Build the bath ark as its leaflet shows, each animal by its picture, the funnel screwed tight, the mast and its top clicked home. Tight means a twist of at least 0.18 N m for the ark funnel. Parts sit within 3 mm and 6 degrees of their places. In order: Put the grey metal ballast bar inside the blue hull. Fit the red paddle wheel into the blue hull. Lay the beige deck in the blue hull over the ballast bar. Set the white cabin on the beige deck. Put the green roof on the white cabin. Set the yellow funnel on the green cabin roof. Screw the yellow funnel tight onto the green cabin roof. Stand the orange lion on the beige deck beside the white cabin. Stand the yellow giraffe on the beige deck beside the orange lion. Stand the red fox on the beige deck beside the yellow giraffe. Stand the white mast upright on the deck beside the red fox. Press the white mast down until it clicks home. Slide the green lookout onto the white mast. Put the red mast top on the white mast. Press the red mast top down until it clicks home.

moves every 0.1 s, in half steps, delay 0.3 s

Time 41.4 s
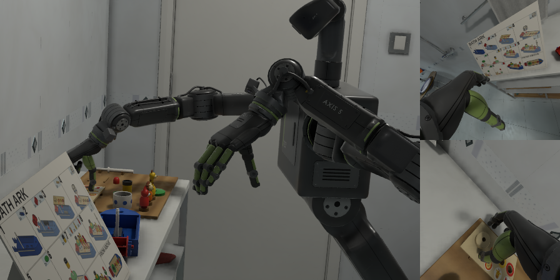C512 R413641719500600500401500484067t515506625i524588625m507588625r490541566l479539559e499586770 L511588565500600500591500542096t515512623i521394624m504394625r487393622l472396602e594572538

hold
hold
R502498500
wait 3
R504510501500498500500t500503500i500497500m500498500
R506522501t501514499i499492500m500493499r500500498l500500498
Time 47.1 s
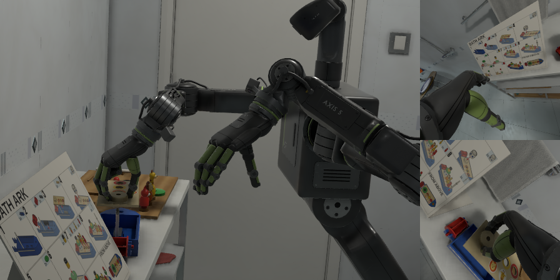C512 R452623643498600508406501465036t514518624i524569625m506570625r490543556l478542551e483577726 L511589564500600500591500542096t515512623i521394624m504394625r487393622l472396602e593573538

hold
hold
hold
R501496504
hold
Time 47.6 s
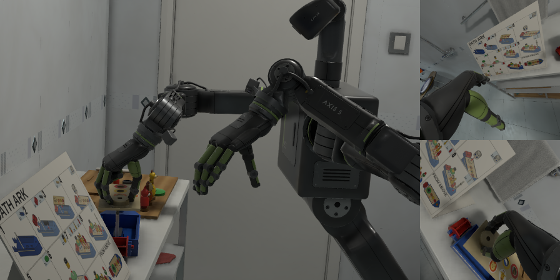C512 R453624643498600508406501465036t514518624i524569625m506570625r490543556l478542551e483577726 L511589564500600500591500542096t515512623i521394624m504394625r487393622l472396602e593573538

hold
R499502502496504501500
R497508503492506502500
R499518502496504501500
R500528502500502500500
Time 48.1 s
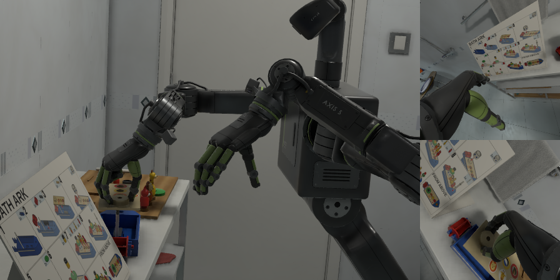C512 R452624643498600506406500466036t514518624i524569625m506570625r490543556l478542551e483577726 L511589564500600500591500542096t515512623i521394624m504394625r487393622l472396602e593573538

R500540500504502501500
R500548500507502502500
R502554501506500500500
R500540500504500501500
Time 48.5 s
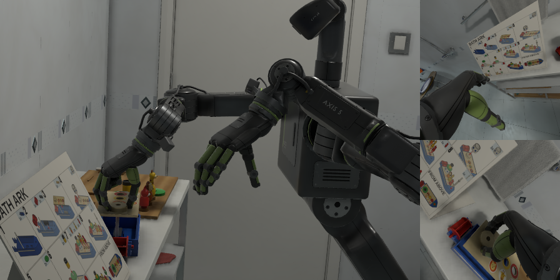C512 R451630643497600506405499468036t514518624i524568625m506569625r490543556l478542551e483581726 L511588565500600500591500542096t515512623i521394624m504394625r487393622l472396602e593573538

R502522501
R502506501
hold
hold
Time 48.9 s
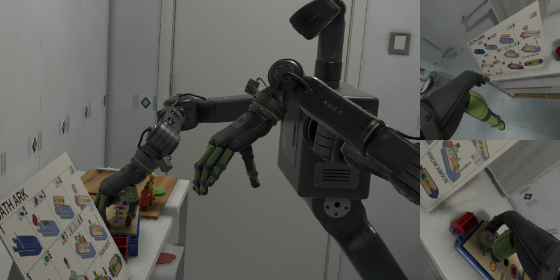C512 R451639643497599510405500468036t515518624i524569625m506569625r490543556l478542551e484586724 L511589564500600500591500542096t515512623i521394624m504394625r487393622l472396602e593573538

hold
R500500502501498498500
R500504502
R502506501500500498500
R503508503
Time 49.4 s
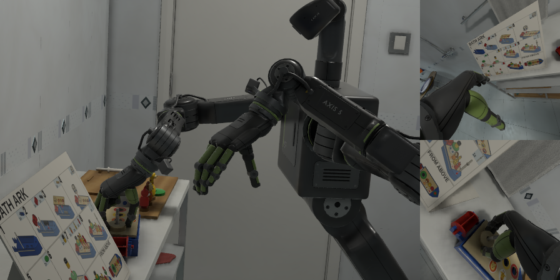C512 R451640643497599510405501468036t515518624i524569625m506569625r490543556l478542551e484586724 L511589564500600500591500542096t515512623i521394624m504394625r487393622l472396602e593573538

R502508501
R502510501500500498500
R502510501498500499500
R501508504495498497500
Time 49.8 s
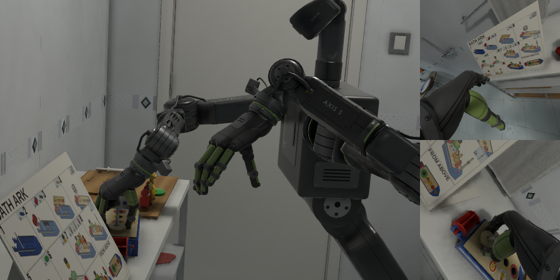C512 R451641643498600509405501468036t515518624i524568625m506569625r490543556l478542551e484587724 L511588564500600500591500542096t515512623i521394624m504394625r487393622l472396602e593573538

R501508504493498498500
R501506504494500500500
hold
hold
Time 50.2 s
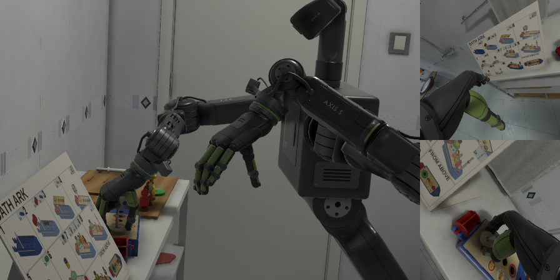C512 R451642642499600506406501467035t515518624i524568625m506569625r490543556l478542551e484588726 L511589564500600500591500542096t515512623i521394624m504394625r487393622l472396602e593573538

hold
hold
R500504502499500502500
hold
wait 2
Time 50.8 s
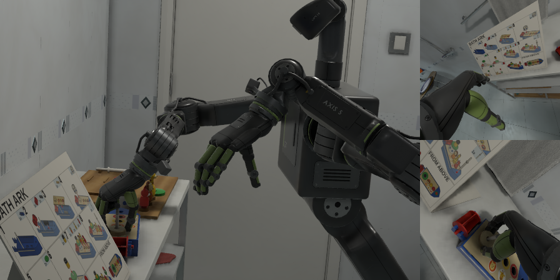C512 R451642642499600504405501467036t515518624i524568625m505569625r490543556l478542551e484588726 L511589564500600500591500542096t515512623i521394624m504394625r487393622l472396602e593573538

Rt501518497i499491498m500491497
Rt500501500i500499500m500499500
Rt500498500i500502500m500502500
Rt500496500i500504500m500504500
R503502503t500492499i500512499m500511499r500499502l500499501
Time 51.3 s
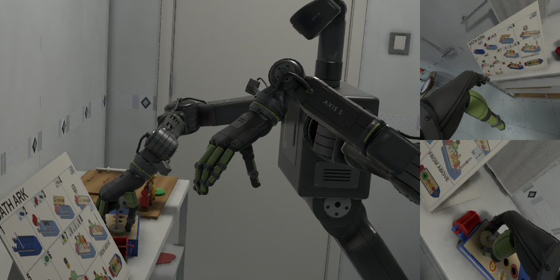C512 R451642642499600504405500467038t515516624i524569626m505570626r490543556l478542551e484589726 L511589564500600500591500542096t515512623i521394624m504394625r487393622l472396602e593573538

Rt501490499i500517499m500514499r500496504l501497503
Rt501495500i499517500m501509500r500499505l501498505
Rt500500501i499512500r500499503
R500488502t500503501i499507500r500501505l500500502
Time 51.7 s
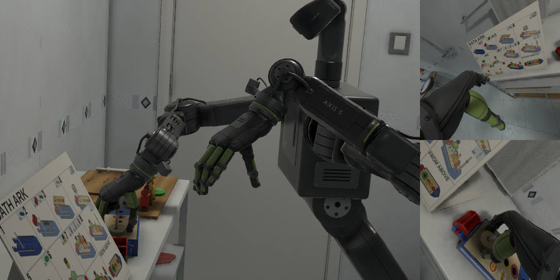C512 R451642642498600504405500467055t515509624i524579625m506580625r490542557l478540552e484589726 L511589564500600500591500542096t515512623i521394624m504394625r487393622l472396602e593573538

R502470501t500507500i500496500m500498500r500499505l500500504
R502454501t501515499i500488500m500493499r500500502l500500502
R502452501t501523497i500483500m500489498r500500498l500501499
R500460502t500496500i501499500m500502500r500500502l500500502
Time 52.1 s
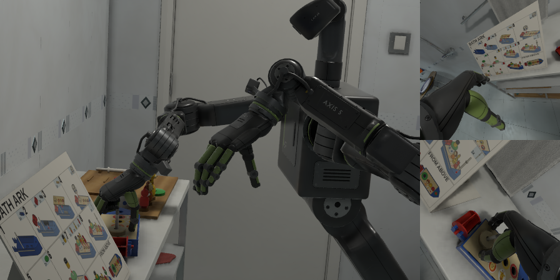C512 R451640642498600504405500467061t515510625i523589625m506583626r490541563l478539556e484588727 L511589564500600500591500542096t515512623i521394624m504394625r487393622l472396602e593573538

Rr500500502l500500502
R502494501t499485501l501499503
Rr500500501
hold
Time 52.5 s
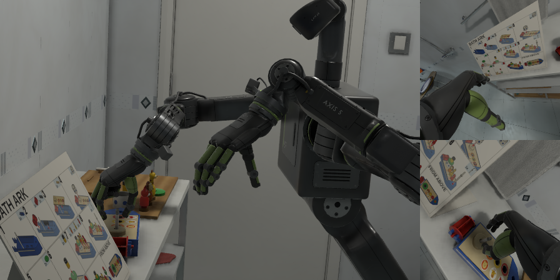C512 R451633642498600504405500467049t516516624i524581625m506581625r490541565l478539559e484584727 L511588564500600500591500542096t515512623i521394624m504394625r487393622l472396602e593573538

R500492516500498500500t500494500i500505500m500506500e499488515
R500480541500494500500t500495500
R497478573498488500500
R494486602498484499500m500501500
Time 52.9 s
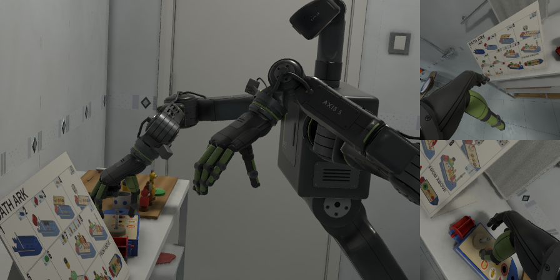C512 R451632645498600504406500466063t515508624i524586625m506586625r490540566l479539560e483583728 L511589564500600500591500542096t515512623i521394624m504394625r487393622l472396602e593573538

R493494621498480499500e533496624
R492498628498478499500e545496625
R494500627498478499500e556494620
R494502627500478498500e565494612
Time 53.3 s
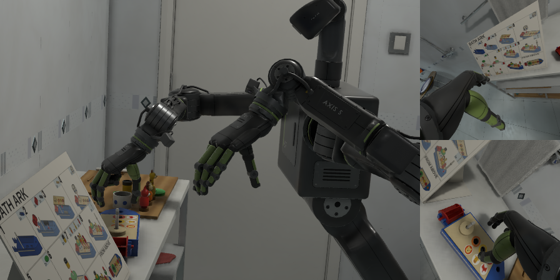C512 R450629663499600502410500456067t515506624i524588625m506588625r490540566l479539560e488582750 L511588565500600500591500542096t515512623i521394624m504394625r487393622l472396602e593572538

R492502628500478500500e570494598
R493502629498480500500e576490590
R494506625498480499500
R493516615500480498500
